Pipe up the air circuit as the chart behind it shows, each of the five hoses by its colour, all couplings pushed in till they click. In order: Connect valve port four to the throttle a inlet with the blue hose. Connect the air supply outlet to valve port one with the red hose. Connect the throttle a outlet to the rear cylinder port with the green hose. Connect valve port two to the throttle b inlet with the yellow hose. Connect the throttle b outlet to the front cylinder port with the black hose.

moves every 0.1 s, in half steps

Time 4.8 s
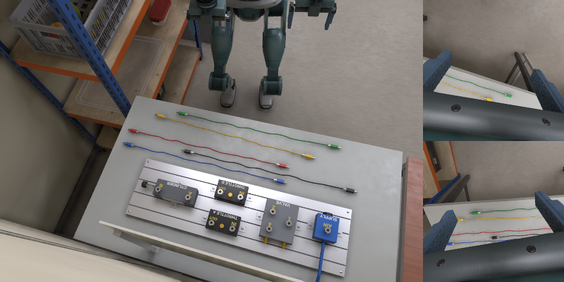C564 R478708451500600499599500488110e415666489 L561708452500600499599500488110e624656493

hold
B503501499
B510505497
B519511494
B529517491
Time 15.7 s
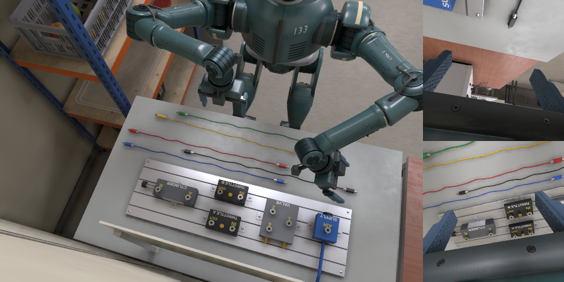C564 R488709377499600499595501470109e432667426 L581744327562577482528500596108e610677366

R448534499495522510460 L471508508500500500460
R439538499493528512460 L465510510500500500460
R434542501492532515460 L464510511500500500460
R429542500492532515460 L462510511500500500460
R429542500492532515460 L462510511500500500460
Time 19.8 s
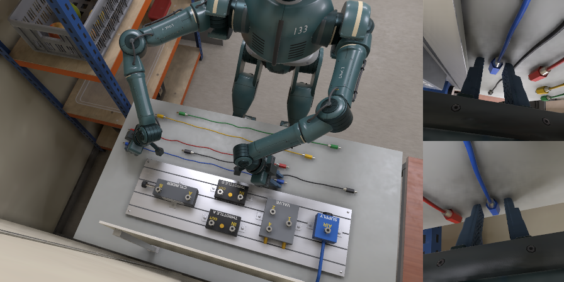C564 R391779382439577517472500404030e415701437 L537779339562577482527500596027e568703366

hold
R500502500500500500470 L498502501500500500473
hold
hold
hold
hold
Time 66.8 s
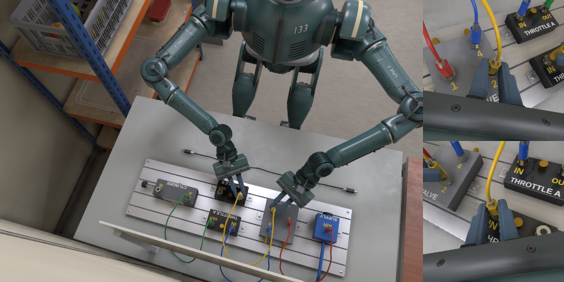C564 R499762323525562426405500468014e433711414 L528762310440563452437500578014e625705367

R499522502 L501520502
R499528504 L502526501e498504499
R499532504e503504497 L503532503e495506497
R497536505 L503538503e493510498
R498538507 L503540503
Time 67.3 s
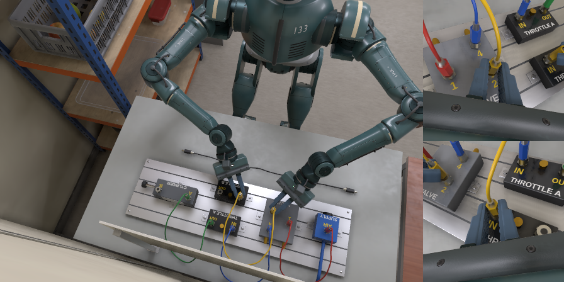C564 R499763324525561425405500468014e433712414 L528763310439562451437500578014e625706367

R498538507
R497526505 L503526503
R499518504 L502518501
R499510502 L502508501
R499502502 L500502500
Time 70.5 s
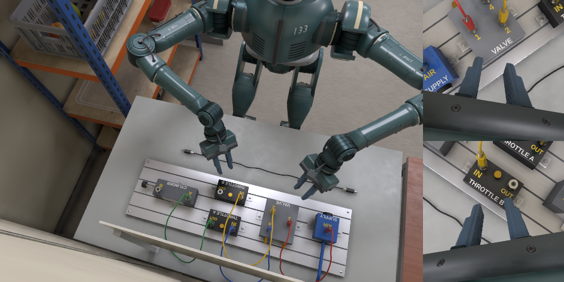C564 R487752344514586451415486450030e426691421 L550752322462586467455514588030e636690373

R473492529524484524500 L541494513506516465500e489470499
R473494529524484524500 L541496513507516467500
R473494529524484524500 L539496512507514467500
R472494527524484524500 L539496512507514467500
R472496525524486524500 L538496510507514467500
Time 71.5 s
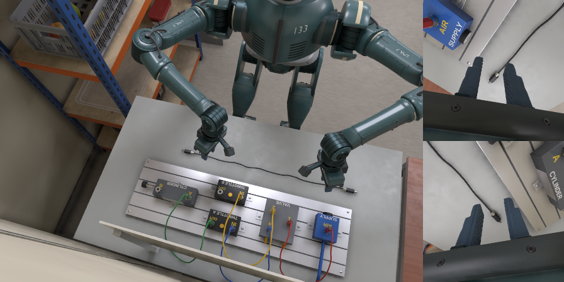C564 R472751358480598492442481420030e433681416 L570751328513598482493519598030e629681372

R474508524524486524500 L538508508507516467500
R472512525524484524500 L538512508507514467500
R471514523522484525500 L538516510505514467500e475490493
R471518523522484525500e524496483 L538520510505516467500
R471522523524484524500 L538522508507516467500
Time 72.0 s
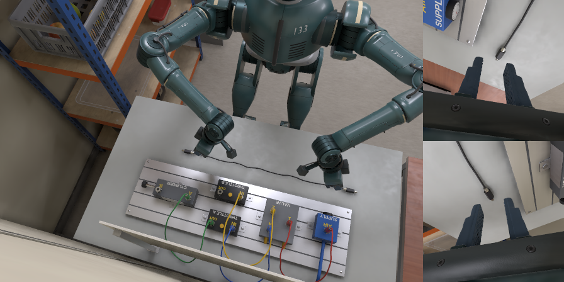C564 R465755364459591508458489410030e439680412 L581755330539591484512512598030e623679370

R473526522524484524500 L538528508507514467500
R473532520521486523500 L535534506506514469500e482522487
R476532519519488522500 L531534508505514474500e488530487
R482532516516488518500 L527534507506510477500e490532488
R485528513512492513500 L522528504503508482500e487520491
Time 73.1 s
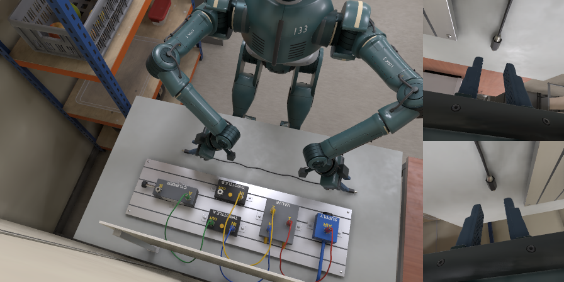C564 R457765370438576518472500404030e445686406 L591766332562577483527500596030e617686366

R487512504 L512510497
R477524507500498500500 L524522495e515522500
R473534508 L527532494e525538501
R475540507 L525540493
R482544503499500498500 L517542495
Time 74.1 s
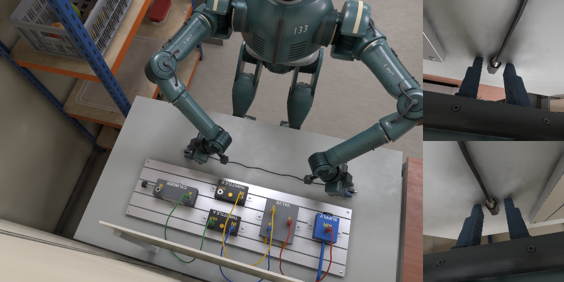C564 R451779372438577517473500404030e442694406 L597779331562576483527500596030e621698365

L500502500500500500500
R500502500500500500470 L500502500500500500470
hold
hold
hold
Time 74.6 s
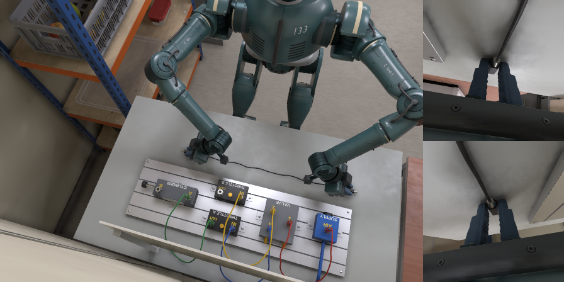C564 R451779372438577517473500404015e442694406 L597779331562576483527500596015e621698365

hold
hold
R501480502499502496500 L499480498499498504500
R500454500494504493500 L496454499498496509500
R499424496489506491500 L489424499498494513500
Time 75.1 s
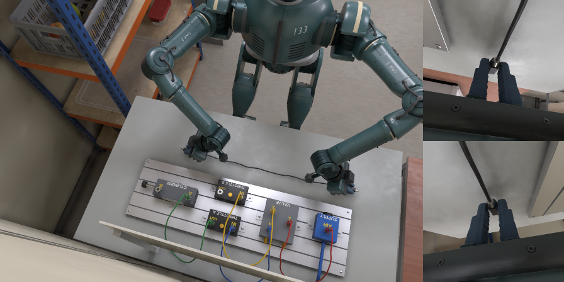C564 R451772372441579516472498404014e440691408 L596773331559579483525502597014e624695366

R498410492488510487500 L484408501496492516500
R497402488487510485500 L475402499495490520500
R496402485485512484500 L465402500496488522500
R493404483485512484500 L456404498496488522500
R490406480484512482500 L447406497497488524500
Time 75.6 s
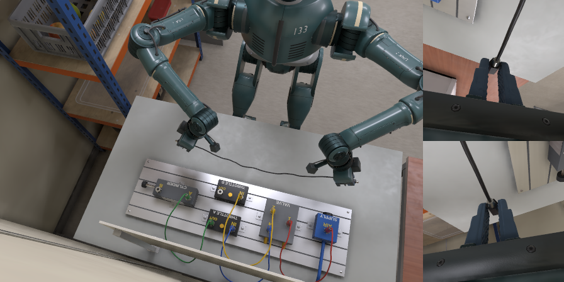C564 R449747368455589509461490408014e432679419 L587747330544589484514510598014e629685371

R488412474482512480500e480464539 L439412497495488526500
R487418470480514481500 L430418497493488527500
R487430468479514479500 L422430496494486529500
R484444467479516477500 L415444496494484531500
R481456464476516476500 L409456495493484533500e471482494
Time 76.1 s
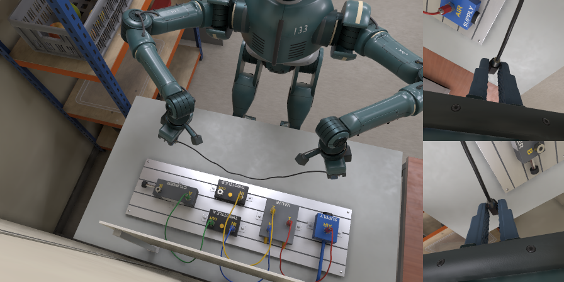C564 R446728360474597496447483417014e427673428 L567728329521596484498517598014e624678370

R481466464476516476500 L409466495493486533500e471486494
R481474464476516476500 L409474495493486533500e473492493
R483480463476516476500 L409480495493484533500
R482486461476516476500 L409484495493484533500
R481488462476516476500 L409488495493486533500
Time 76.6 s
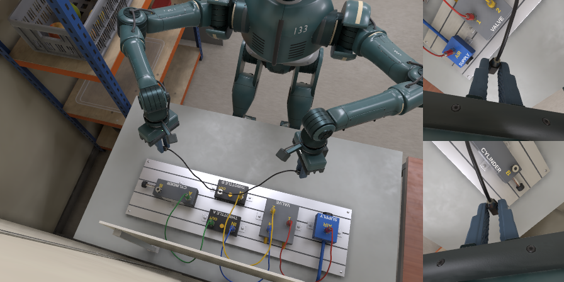C564 R441722350495597477431480431014e422676433 L543722328494597478478520595014e616676368

R481492464476514476500 L408494493493486533500
R481496464476514476500 L408496493493484533500
R481498462478516475500 L407500496494484535500
R481502462478516475500 L407502496494486535500
R481508462476516476500 L408510493493486533500
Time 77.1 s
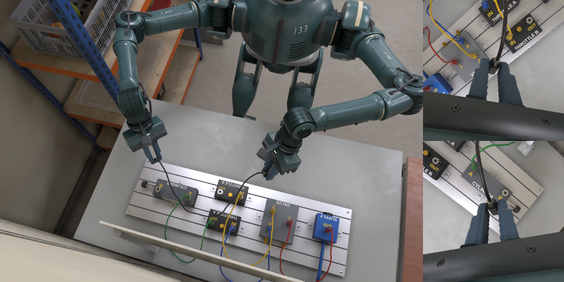C564 R435721340511590457418484445014e418682437 L518721326468590470459516590014e607679365

R481514462476516476500 L408516493491486534500
R479522464476516476500 L411528495491484534500e466520491
R479532464476516476500 L413540494493484533500
R480546466477516478500 L415554496494486531500
R480558468479514479500 L422570496494488529500
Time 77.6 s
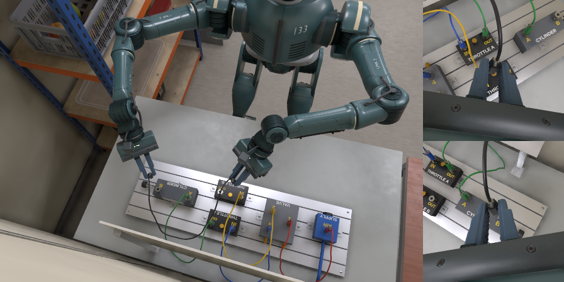C564 R430730331522575437408493460014e415691440 L494732325449575459443507582014e597686362

R482568474482512482500e493540504 L436582496493490527500
R486572481485510486500e496536499 L451590496495492520500
R492570486491506490500 L466586497496494514500
R495564491494504493500 L477576498496494509500
R498550494494504495500 L485560498498496507500
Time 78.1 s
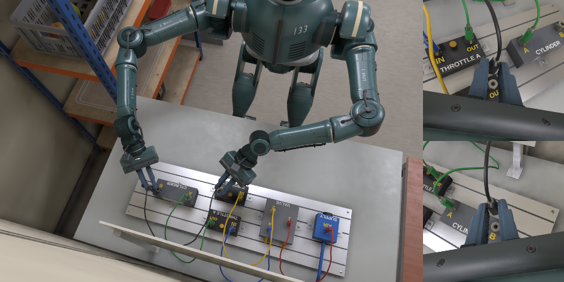C564 R427748326525565429406500467014e414701440 L483753324441565452437501578014e589702361

R498536499 L494546500499498504500
R498520499 L498526501
hold
L500500500
hold
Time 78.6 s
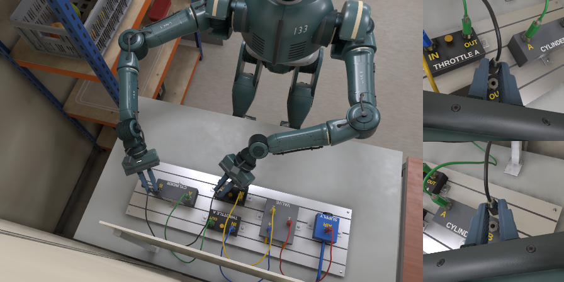C564 R427751326525565428405500468014e414704440 L483758324441565452437500578014e588707361

hold
hold
hold
hold
hold
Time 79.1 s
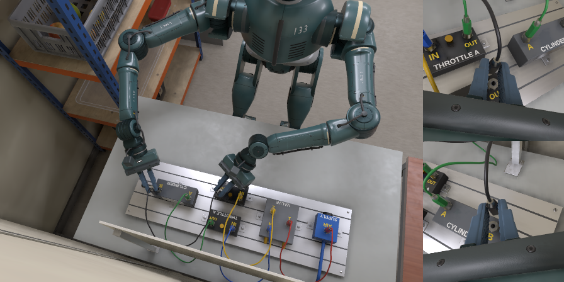C564 R427751326525565428405500468014e414704440 L483757324441565452437500578014e588707361

hold
hold
R503502510 L502502508
R508504521 L504504515e508496500
R507506523 L505506517
R506510519 L504508515
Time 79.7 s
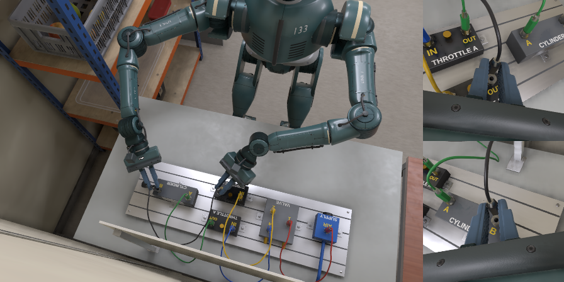C564 R428752329524565428405500468014e413703443 L483758326441564452437500578014e588707361

R503514512 L503514510
R501516504 L501516504
R500516500 L500514500
R500514500 L500514500
R500512500 L500514500
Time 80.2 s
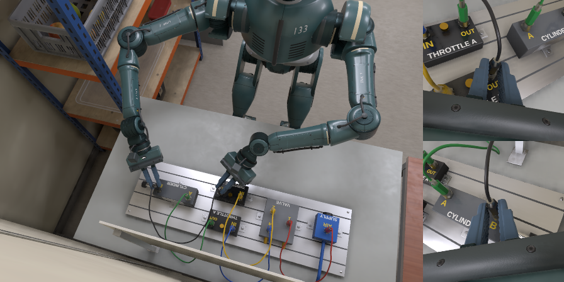C564 R428756331525565428405500468014e412705443 L484762327441565452437500578014e589709361

R500514500 L500514500
R500516500 L502516499
R501518502 L502518499
R501518502 L502518499
hold
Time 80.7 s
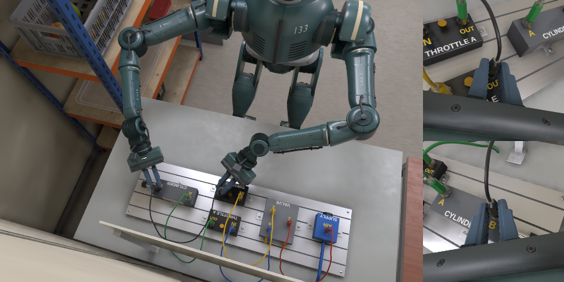C564 R428758331524564427405499468014e412706444 L484763328440563451437500578014e589711362

hold
hold
R501520502 L502520499
R499526504 L502526499
R499532504 L502532501
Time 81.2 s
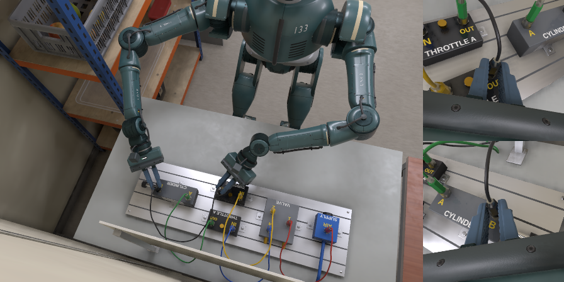C564 R428758331524563426405499468014e412706444 L484764328440563451437500578014e589712362

R499536504 L504536501
R499538504 L504538501
R499538504 L504534501
R499524504 L504526501
R499516502 L502518499
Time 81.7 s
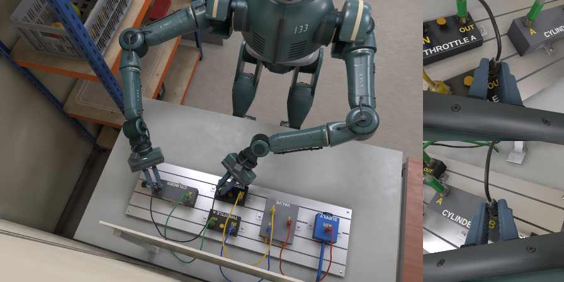C564 R428759331525562426405499468014e412707444 L484765328439562451437500578014e589713362

R501508502 L502508499e493484498
R501500502 L502502499
R500496500 L502498499
L501496498
R501494502
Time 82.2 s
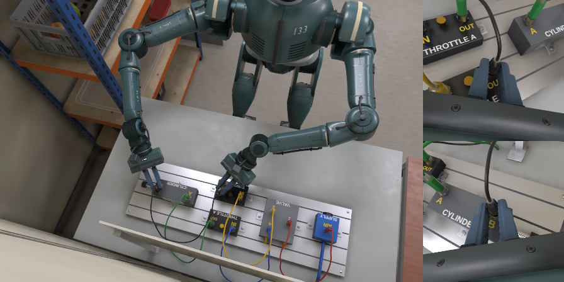C564 R428759331525565428405500468014e413707443 L484765327440564452437500578014e588711362

hold
hold
R500498500 L502496499
hold
hold
hold
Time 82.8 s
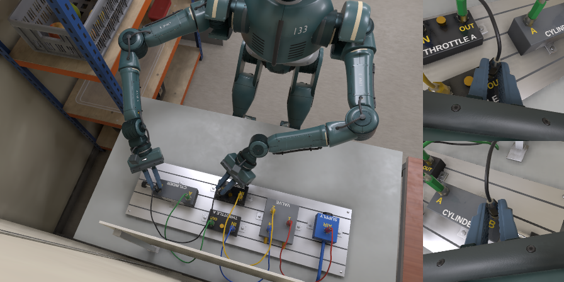C564 R428759331525565428405500468014e413706443 L484765327441565452437500578014e588711362

R501498502500500500516 L502496499500500500516
hold
hold
hold
R499498504 L503498503
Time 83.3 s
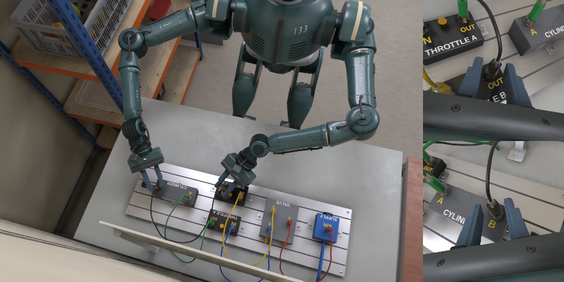C564 R428759331525565428405500468030e413706443 L484764327441565452437500578030e589710361

R499484519 L516484512
R504466534 L531468520
R515454546 L546454528
R532450553 L558446533
R551450554 L565442531e565460502
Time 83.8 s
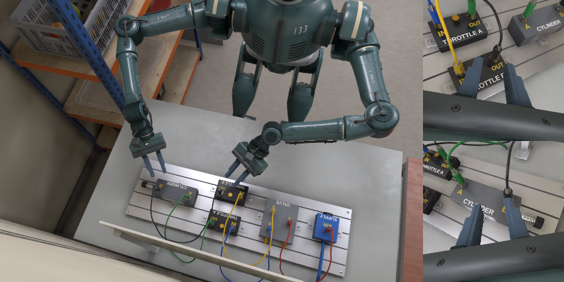C564 R433748342524565428405500468030e409702453 L495753334441565452437500578030e599705361

R567452551499500498520e495490526 L567442528500500500520e569458507
R576456547e496484530 L564444525
R577460544e498482521 L561448522
R580462539e500484508 L558452521
R578468533 L553456518
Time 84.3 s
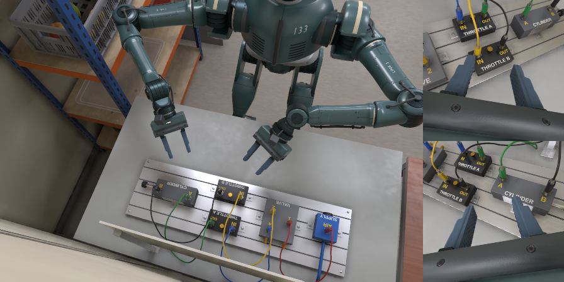C564 R453737353524564427405500468050e408697461 L511739340440564452437500578050e617696364

R570472527 L544462514
R559480522502498499500 L536472510
R547484518 L527478507
R532488511 L518484505
R516494506 L509492502
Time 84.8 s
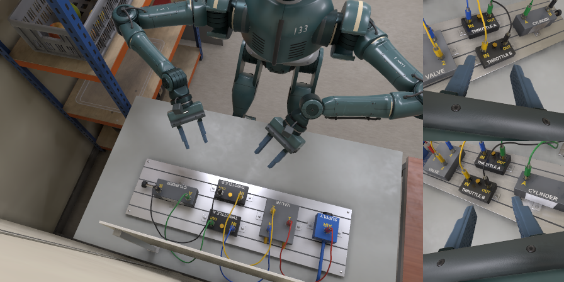C564 R466732358525564428405500468050e409695459 L519732343440564452437500578050e626692368

hold
hold
hold
hold
hold
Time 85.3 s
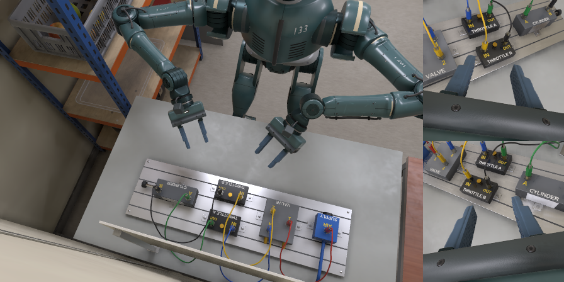C564 R466732358525564428405500468050e409695458 L519732343440564452437500578050e627692368

hold
hold
hold
hold
hold
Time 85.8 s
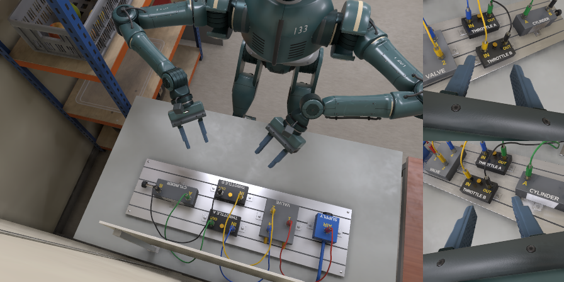C564 R466732358525564428405500468050e409695458 L519732343440564452437500578050e627692368

done
